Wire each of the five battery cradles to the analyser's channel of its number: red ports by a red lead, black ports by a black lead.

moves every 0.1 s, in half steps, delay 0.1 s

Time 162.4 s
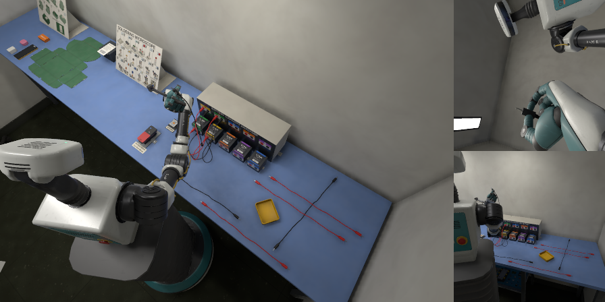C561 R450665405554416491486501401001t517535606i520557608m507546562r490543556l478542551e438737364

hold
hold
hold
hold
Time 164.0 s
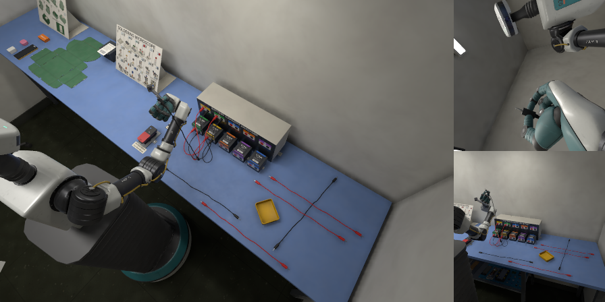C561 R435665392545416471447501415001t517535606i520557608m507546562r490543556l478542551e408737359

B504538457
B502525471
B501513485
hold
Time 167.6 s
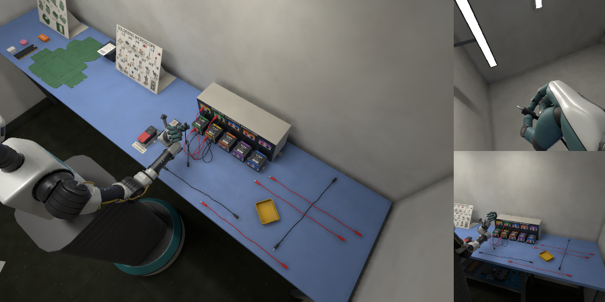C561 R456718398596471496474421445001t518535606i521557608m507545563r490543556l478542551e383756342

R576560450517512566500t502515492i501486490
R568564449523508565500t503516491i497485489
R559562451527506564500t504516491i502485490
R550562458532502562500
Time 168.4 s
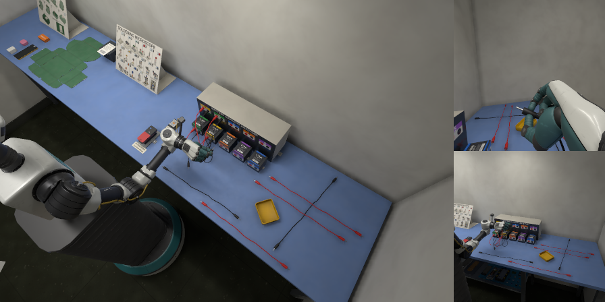C561 R477746383585552499532447421000t517536605i519556607m507545563r490543556l478542551e382756342

R503542517544486552500
R491538527544482550500
R484534534540478548500
R479532539538472547500
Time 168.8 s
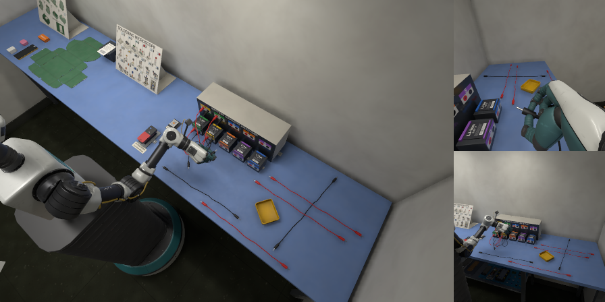C561 R476757389557576531555493417000t517536605i519556607m507545563r490543556l478542551e383755343

R477530537537466545500
R481536525527460541500
R492544509518458538500
R523558482503464529500
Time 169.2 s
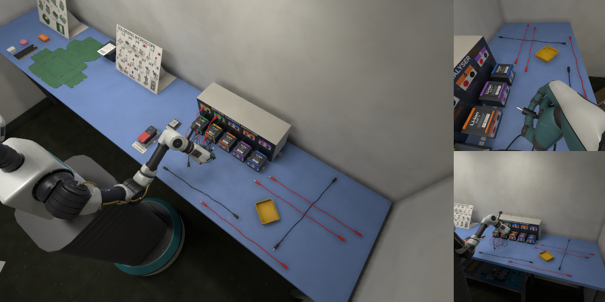C561 R472766396521580557572527436000t517536605i519556607m507545563r490543556l478542551e389757337

R556568461491474519500
R579572455482486509500
R588574461481496505500
R587572477485502504500
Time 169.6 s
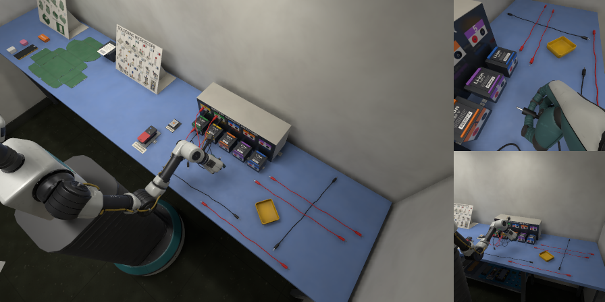C561 R486781388506586551577528443000t517536605i519556607m507545563r490543556l478542551e404755327

R579568491489504502500
R559552508
R541536521496502499500
R527524529
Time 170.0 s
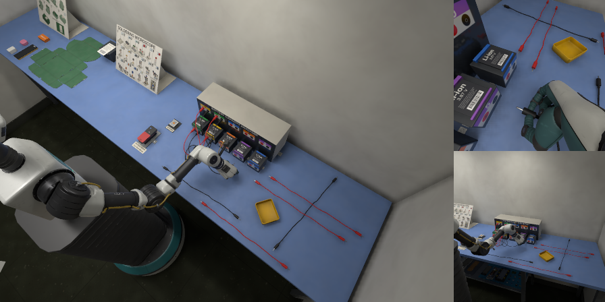C561 R499793387505588547575527440000t517536605i519556607m507545563r490543556l478542551e411750331

R521518530498502500500
R511510520
hold
Rt503512494i503488493
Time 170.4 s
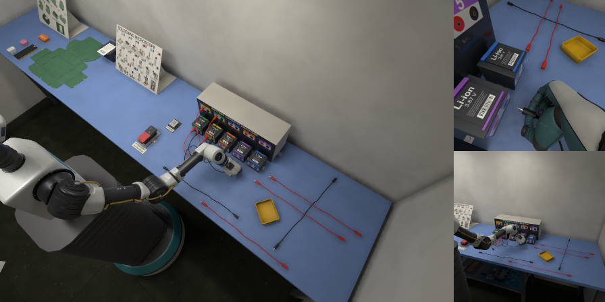C561 R503797392506589545575526439000t517536605i519556607m507545563r490543556l478542551e414744339

Rt502507497i501493496m500501499r500500499
hold
hold
hold
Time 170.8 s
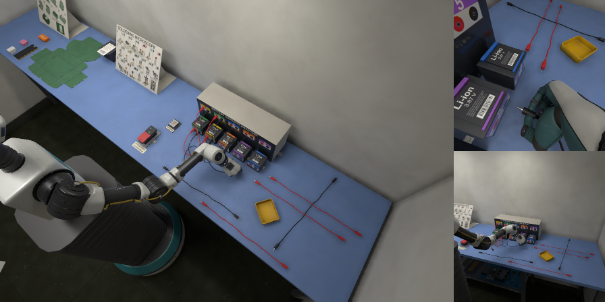C561 R503796392506589545575526439001t518535606i518557608m507546562r490543555l478542551e414744339

hold
hold
hold
hold
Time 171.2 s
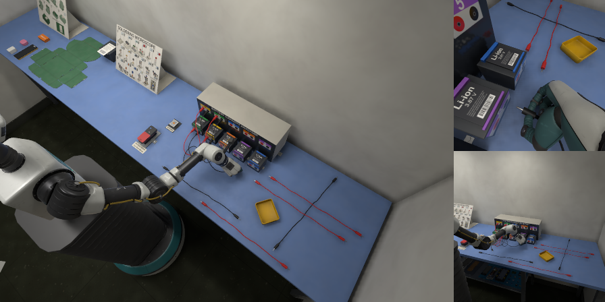C561 R503796392506589545575526439001t518535606i518557608m507546562r490543555l478542551e414744339

R498496500
hold
hold
hold
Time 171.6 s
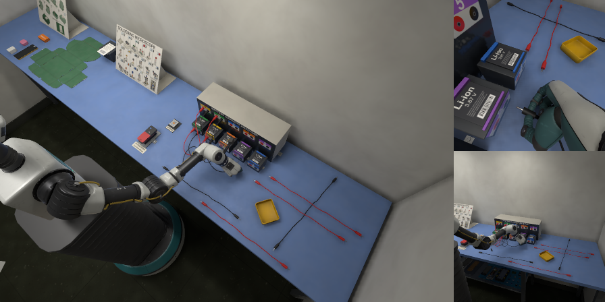C561 R503796392506589545575526439001t518535606i518557608m507546562r490543555l478542551e414744339

hold
hold
hold
hold
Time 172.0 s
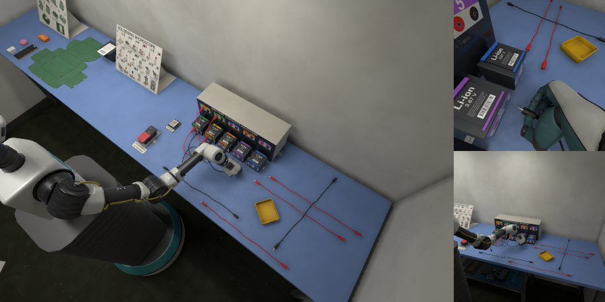C561 R503796392506589545575526439001t518535606i518557608m507546562r490543555l478542551e414744339

hold
R503496505498494498500
R508496510498486500500
R512494512498482500500
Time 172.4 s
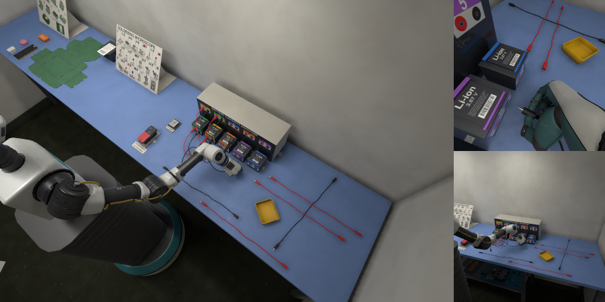C561 R504796393504589545578525442001t518535606i518557608m507546562r490543555l478542551e415743340

R512496512500484500500
R508496512500490500500
R505496509
R503494509
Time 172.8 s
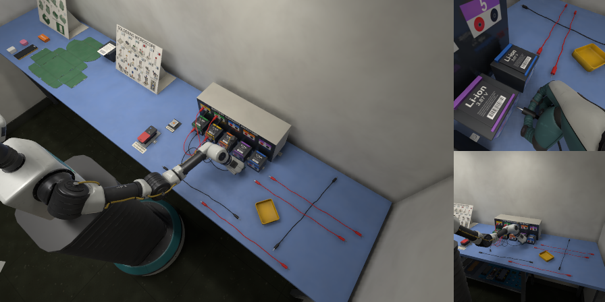C561 R506796396500589545582525448001t518535606i518557608m507546562r490543555l478542551e418740342

R503496509
hold
hold
hold
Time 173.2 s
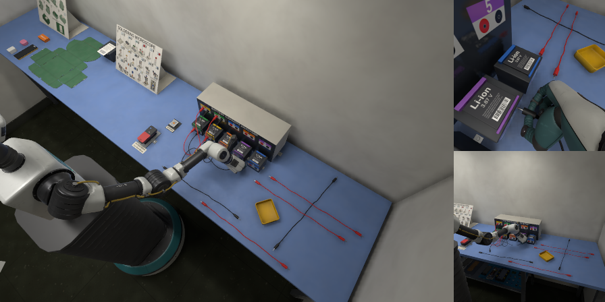C561 R507796397500589545582525448001t518535606i518557608m507546562r490543555l478542551e418739343

hold
hold
hold
hold
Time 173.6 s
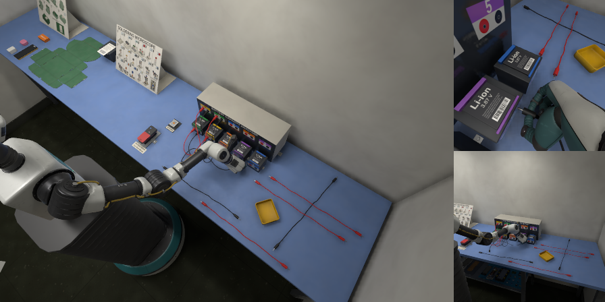C561 R507796397501589545582525448001t518535606i518557608m507546562r490543555l478542551e418739343

hold
hold
hold
R496494501505500497500
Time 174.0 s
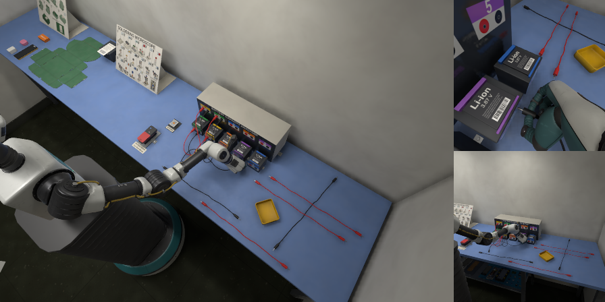C561 R507796397501589545582525448001t518535606i518557608m507546562r490543555l478542551e418739343

R495492503507502495500t501510495i502490494m500499501
R497492506t501511495i502489494
R501494508
R502494511502500498500t502513493i503487492
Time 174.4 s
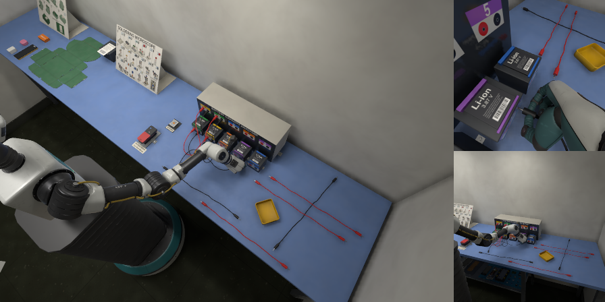C561 R507796397503588547582525448001t517536605i518557608m507545563r490543555l478542551e417740343

R504494513t502515492i503484490
R504492515t503517490i504482488
R504492515t503519489i504480487
R505490517t504521487i504479484
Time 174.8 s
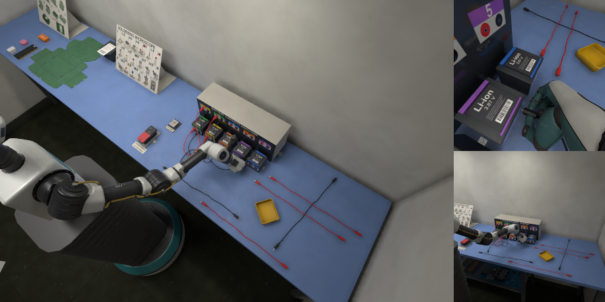C561 R508796398503588548581525448000t516536605i519557608m507545563r490543555l478542551e418738344

R505490519t505522486i505478483
R506488521
R508488524i505478484
R510488526
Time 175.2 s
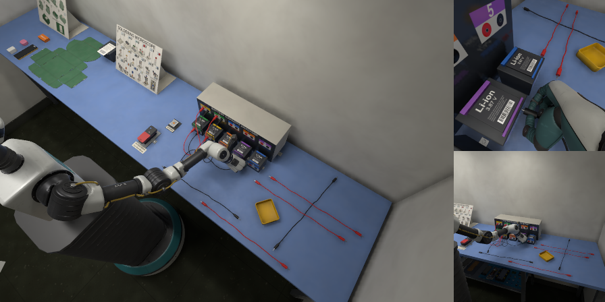C561 R508796399503588548581525448000t515537605i518557608m507545563r490543555l478542551e419737346

R510486526
R510486526
R505488519
R503490509509500493500
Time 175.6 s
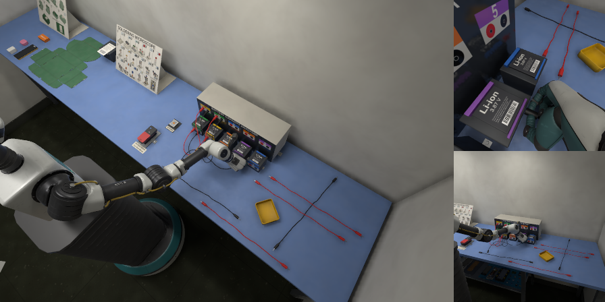C561 R509796400503588547581525447000t514537604i518557608m507545563r490543555l478542551e420734348

R498492500514502490500
R496492497512502492500
hold
hold
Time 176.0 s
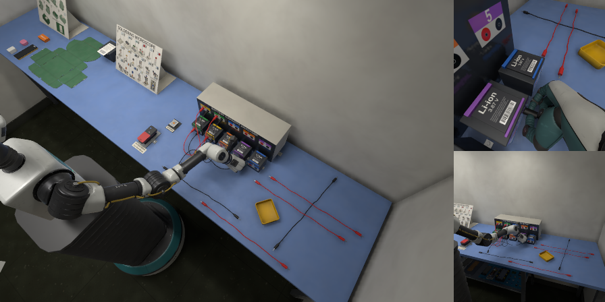C561 R509796400508584553581525448000t516537605i518557608m507545563r490543555l478542551e417740343

hold
Rt502511494i502488493
Rt499500500i500499500
Rt500498500i500502500
R498492502t500496500i499504500
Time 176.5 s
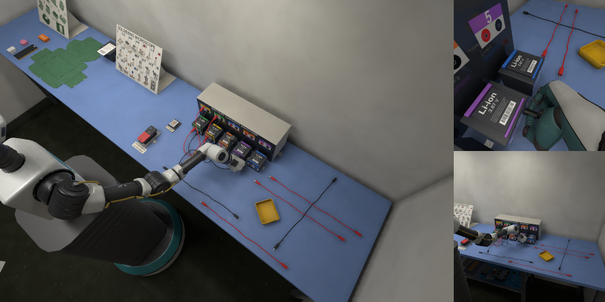C561 R509796400508584553582525448001t515536605i518559609m507545563r490543555l478542551e417740343

Rt501493500i499507499m500499503r500499502l500499501
Rt501493501i499506499m500499506r500498506l501498505
Rt502497501i500504499r500499504l500499503
Ri500500499m500500506r500497504l501498505
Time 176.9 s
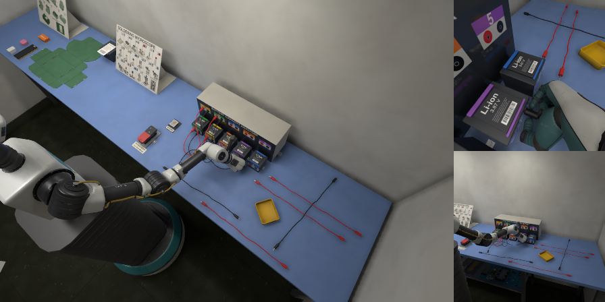C561 R509796400508584553582525448012t516528606i517566608m507544568r490541560l478541554e417740343

R495490493498500500500i500499500m500500506r500499505l500500503
R491476482496504499500
R489466470494512499500l500500502
R491464456492522501500r500500502
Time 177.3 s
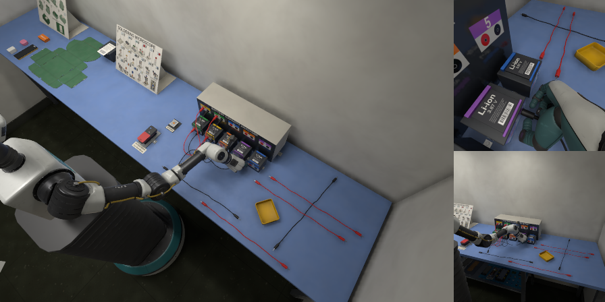C561 R508792397510585551580524445010t517529606i517565608m507544574r490540565l478540557e416743340

R494470440489534502500
R495476422487550504500l501500501
R493484411485562504500
R493488411486566502500l500499501
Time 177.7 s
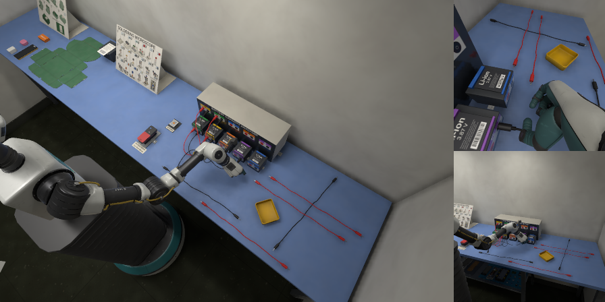C561 R508788384521589541562520424010t517529606i517565608m507544574r490540566l479540559e415744338

R490492419486566498500l500499501
R487492423487566494500
R486492429486562489500
R487490437488554488500
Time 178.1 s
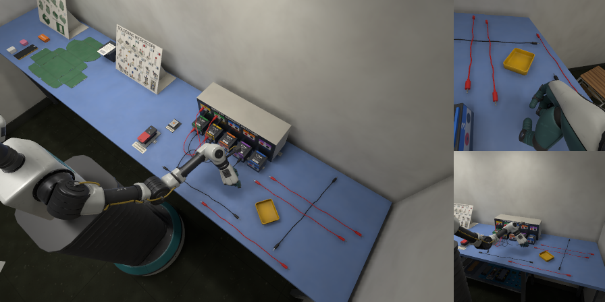C561 R507787365539591516517510402010t517529606i517565608m507544574r490540566l479539560e417743338

R488490455490540490500
R492492478495520493500
hold
R498498500500500500500
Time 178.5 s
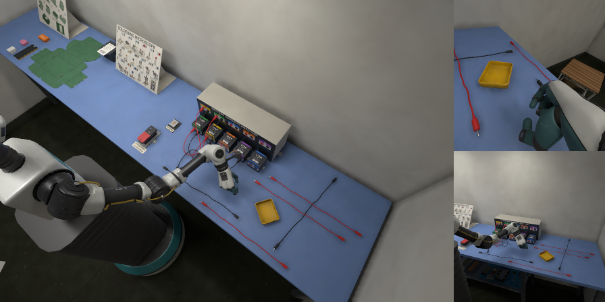C561 R506786359545589505499505400010t517529606i517565608m507544574r490540566l479539560e417743338

R498496500
hold
B507504499
B517510497
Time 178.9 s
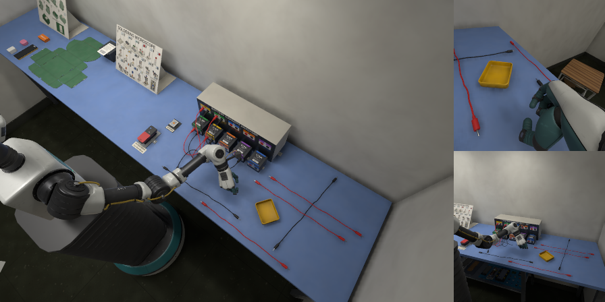C561 R506786359545589505499506400010t517529606i517565608m507544574r490540566l479539560e417742339

B527516496
B531519496
B530518496
B520512497
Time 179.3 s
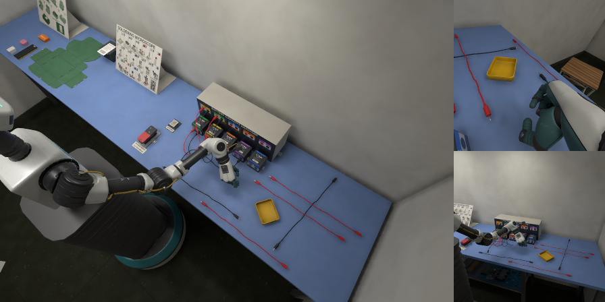C561 R508786372545589504498505400010t517529606i517565608m507544574r490540566l479539560e419742352

hold
hold
hold
hold
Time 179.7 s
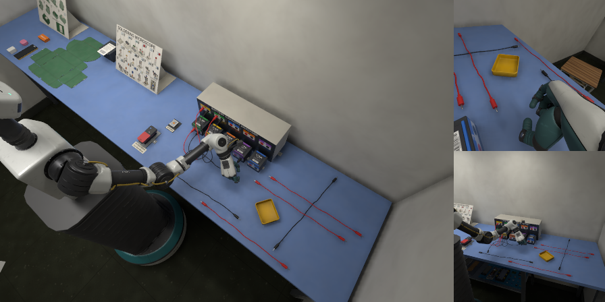C561 R508786372545589504498506400010t517529606i517565608m507544574r490540566l479539560e419743353

hold
hold
hold
hold
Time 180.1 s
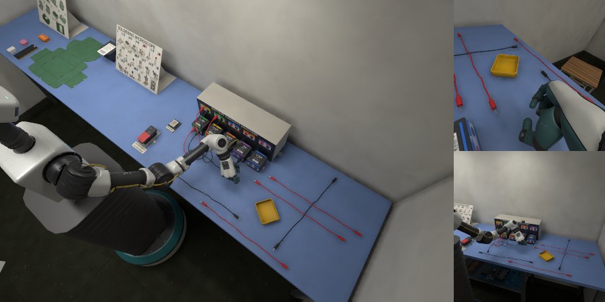C561 R508786373545589504498505400010t517529606i517565608m507544574r490540566l479539560e419742354

hold
hold
R496498477498510500500
R494500454496520499500
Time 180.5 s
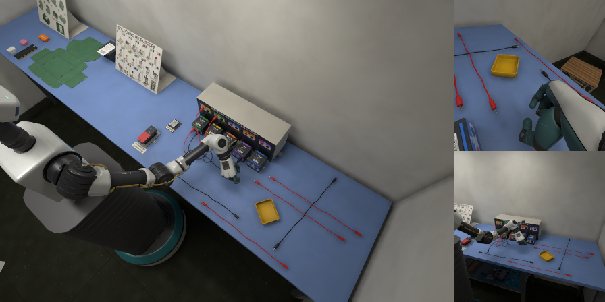C561 R508786371545589503496505400010t517529606i517565608m507544574r490540566l479539560e419742353

R492500428494532499500
R490502407494538499500
R492504395492542499500
R493506391492542499500
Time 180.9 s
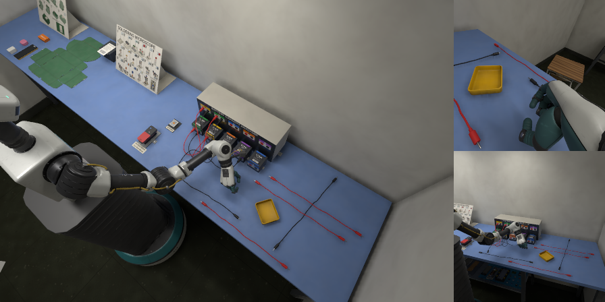C561 R507788353545589487471501404010t517529606i517565608m507544574r490540566l479539560e423743346

R492506395494538499500
R488510396496536501500
R481514413497532506500
R475516435501526508500
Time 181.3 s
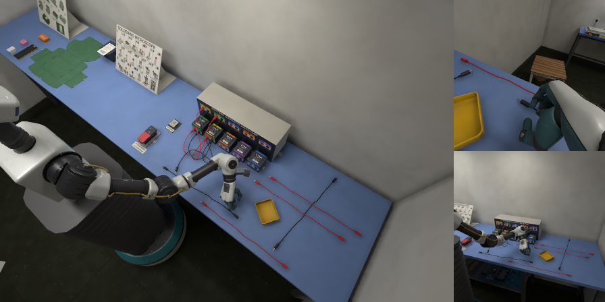C561 R505791332539588473447497415010t517529606i517565608m507544574r490540566l479539560e427742337

R480522464507518507500
R489524484511510504500
R494516497510504502500
hold
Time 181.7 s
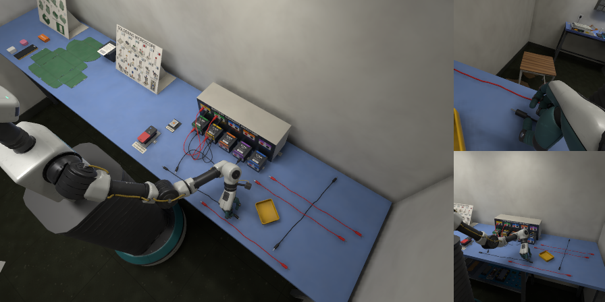C561 R502796327533591475440499420010t517529606i517565608m507544574r490540566l479539560e427742334

R498496502
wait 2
R502512490500504500500
R503526480500508500500
R501532482
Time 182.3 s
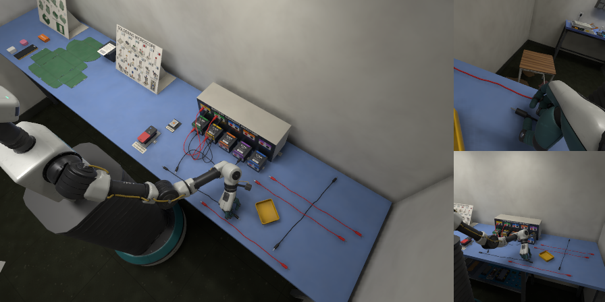C561 R503798326532591475439500421010t517529606i517565608m507544574r490540566l479539560e429741335

R499528492
R496516497
R496502499
hold
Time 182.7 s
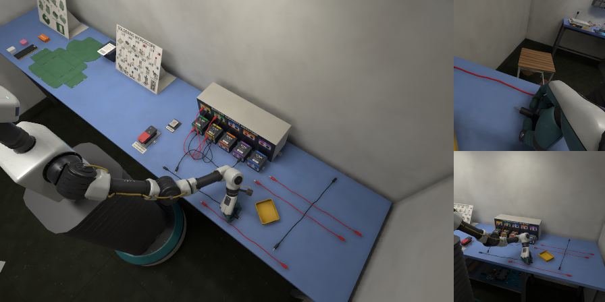C561 R503803324532591474437500422010t517529606i517565608m507544574r490540566l479539560e429739337

hold
Rt500505500i500495500
hold
Ri501495500
Ri501495500
